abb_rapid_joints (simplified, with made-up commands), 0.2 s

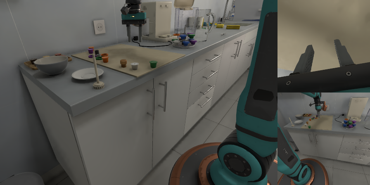R joints 13 -1 102 0 79 52, 632 -129 945, 0 -1 -100, 91 42 -1, 44. Camera 109 511 1085, 55 -69 -47, -79 -61 -3
MoveAbsJ [12.6,-0.7,102.2,-0.5,78.5,52.4], v10, fine, tool0;
g_MoveTo 44.5;

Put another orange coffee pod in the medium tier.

MoveAbsJ [5.1,1.2,101.1,-0.1,77.7,59.8], v300, fine, tool0;
